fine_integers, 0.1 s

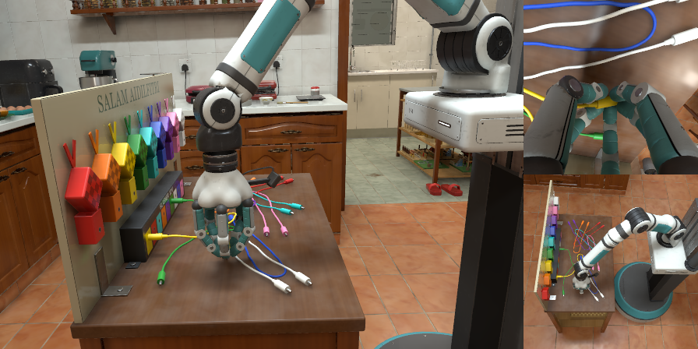R 593 245 849, 0 4 -100, 55 83 4, 14, tips 0 -19 145, 12 -5 146, 9 12 144, -7 8 146, -17 -4 145. Base. Camera 515 908 1184, 1 -96 -28, -100 0 -4
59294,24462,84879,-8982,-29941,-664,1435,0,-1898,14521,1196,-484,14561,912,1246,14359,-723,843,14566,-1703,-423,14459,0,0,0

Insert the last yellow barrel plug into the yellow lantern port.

59320,23954,85078,-8986,-29943,-666,1280,0,821,12615,-2461,867,11056,-999,-1370,11750,1684,-2216,10861,1816,284,11649,-6,0,0
